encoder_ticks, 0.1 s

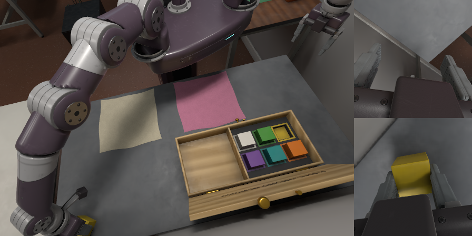R joints 60 79 10 40 2 42 -8, 362 -691 824, 10 -13 -99, -79 -61 0, 50. L joints 29 9 32 120 0 20 -109, 304 324 977, 0 0 -100, -99 -16 0, 94. Torso joints 765. Base. Camera 530 -333 1475, -44 17 -88, 53 84 -10
2726,2943,2164,2501,2073,2523,1952,50,2381,2148,2407,3410,2043,2276,804,94,765,0,0,2048

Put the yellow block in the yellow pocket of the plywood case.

2727,2940,2165,2503,2077,2523,1948,40,2381,2148,2407,3409,2043,2276,803,94,765,0,0,2048
